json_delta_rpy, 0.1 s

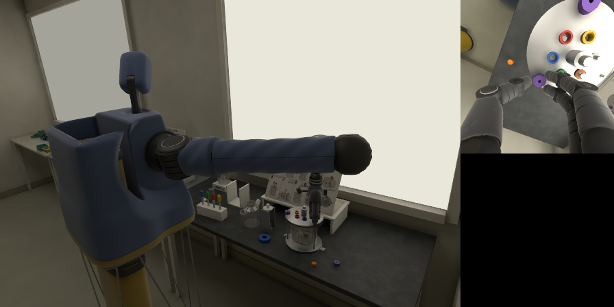R 633 -454 191, 0 -1 -100, 84 55 0, 23, tips 0 -23 176, 15 23 178, -15 23 178. Base. Camera -448 -1109 954, 63 71 -33, 73 -68 -6

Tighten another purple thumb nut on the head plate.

{"arm": {"position": {"x": -0.4, "y": -0.3, "z": 0.7}, "rotation": {"roll": -0.1, "pitch": 0.0, "yaw": 10.1}, "grip": 0.16}}
